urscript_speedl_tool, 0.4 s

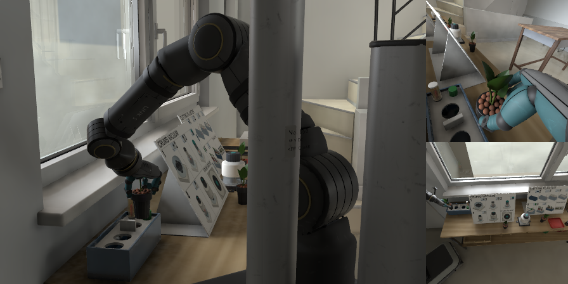R -162 304 1029, -24 84 50, 91 0 42, 29, tips 12 10 104, 12 66 106, 5 38 52. Base. Camera 487, 0 18 98, 100 0 0

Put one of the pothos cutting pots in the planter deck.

speedl(in_tool([0.000, 0.000, 0.000, 0.00, 0.00, 0.00]), a=5)
rq_move(211)
set_thumb([0.000, 0.000, 0.000])
set_index([0.000, 0.000, 0.000])
set_middle([0.000, 0.000, 0.000])
set_base([0.012, 0.179, -0.386])
